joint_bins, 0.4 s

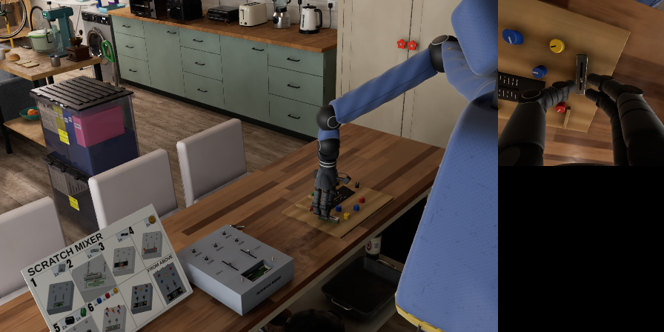R joints 99 50 -123 106 -63 -2 44, 708 -355 48, 1 2 -100, -18 98 1, 16, tips 0 -20 177, 15 19 178, -15 19 178. Torso joints 870. Base. Camera -265 1044 1087, 62 -64 -45, -74 -68 -5

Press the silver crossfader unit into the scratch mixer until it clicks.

127 128 128 128 128 128 128 16 128 132 128 128 123 128 128 123 128 128 128 128 128
